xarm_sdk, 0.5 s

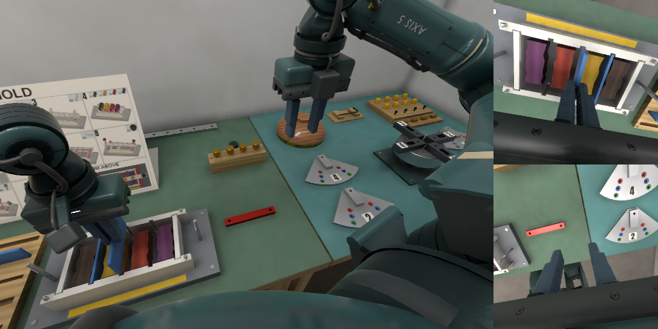R 328 -310 238, 0 -1 -100, -27 -96 1, 36. L 378 56 119, 0 0 -100, 26 97 0, 5. Base. Camera 99 -44 465, 61 -39 -69, -53 -85 0
right.set_servo_cartesian([327.7, -309.5, 238.4, 179.4, 0.0, -15.4])
right.set_gripper_position(277)
left.set_servo_cartesian([378.3, 56.2, 118.6, -180.0, -0.1, 164.9])
left.set_gripper_position(36)
base.move(0.0, 0.0, 0.0)

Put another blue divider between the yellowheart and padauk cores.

right.set_servo_cartesian([327.6, -309.4, 238.3, 179.4, 0.0, -15.4])
left.set_servo_cartesian([378.2, 56.0, 107.4, -180.0, -0.1, 164.9])
left.set_gripper_position(0)
base.move(-0.1, 0.2, 0.0)
